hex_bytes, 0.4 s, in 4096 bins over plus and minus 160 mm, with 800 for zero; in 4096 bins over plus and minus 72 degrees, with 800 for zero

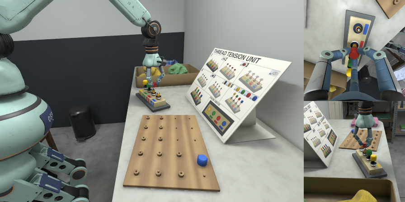R -4 242 734, 0 100 0, -100 0 -10, 22, tips 0 -19 146, 15 9 146, -17 10 146. Camera 1118, -2 43 90, 100 5 0

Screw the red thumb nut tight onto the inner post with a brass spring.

8297FA826800800800F44800800800800800800800800800
